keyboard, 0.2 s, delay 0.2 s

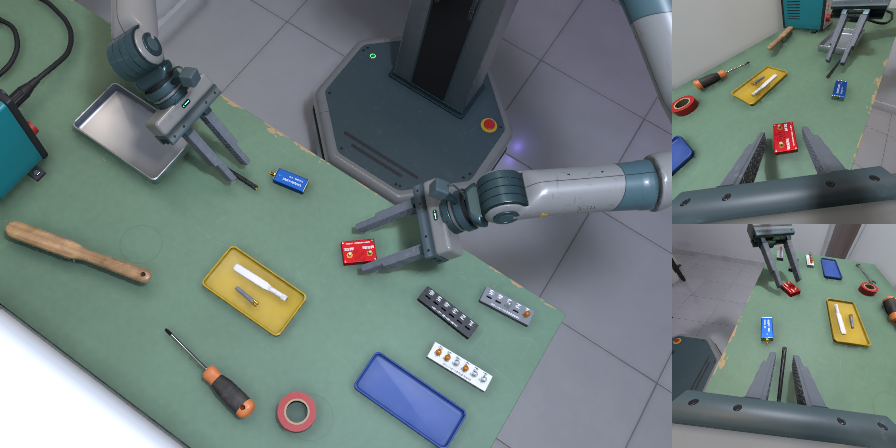R -116 1118 588, 59 71 -40, -56 0 -83, 30. L 123 1125 441, -75 65 -9, -12 0 99, 66. Camera 1156, 6 92 39, 100 -6 0

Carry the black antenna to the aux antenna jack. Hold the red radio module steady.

R> d1 f3
